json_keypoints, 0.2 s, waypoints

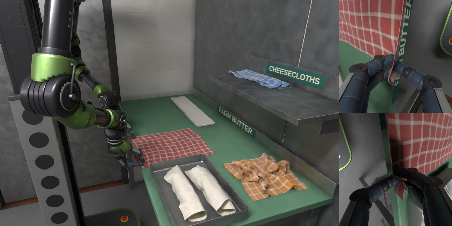R 225 -116 810, 62 0 -79, 79 1 62, 0, tips 0 -3 141, 12 8 144, -12 9 145. L 226 133 810, 61 0 -79, -79 0 -61, 0, tips 0 4 142, 12 -7 145, -12 -6 144. Base. Camera 102 -948 1393, 28 88 -39, 95 -31 -1
{"right": {"points": [151.4, -116.6, 904.8, 217.6, -116.5, 804.2, 233.4, -116.4, 816.6], "thumb": [0.0, -2.9, 141.4], "index": [11.5, 7.6, 144.4], "middle": [-11.5, 8.8, 145.0]}, "left": {"points": [152.4, 132.9, 904.8, 218.2, 133.0, 804.0, 234.0, 133.1, 816.3], "thumb": [0.0, 4.2, 142.2], "index": [11.5, -6.9, 144.8], "middle": [-11.5, -6.4, 144.3]}, "base": [0.0, 0.0, 0.000]}

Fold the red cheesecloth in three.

{"right": {"points": [152.6, -116.5, 967.0, 218.7, -116.3, 866.4, 234.5, -116.2, 878.7], "thumb": [0.0, 8.8, 135.3], "index": [11.5, -3.3, 139.3], "middle": [-11.5, -3.8, 139.7]}, "left": {"points": [153.4, 134.2, 967.7, 218.5, 134.3, 866.4, 234.4, 134.4, 878.6], "thumb": [0.0, -9.4, 135.2], "index": [11.5, 5.6, 139.0], "middle": [-11.5, 3.9, 139.9]}, "base": [0.4, -0.6, 0.000]}
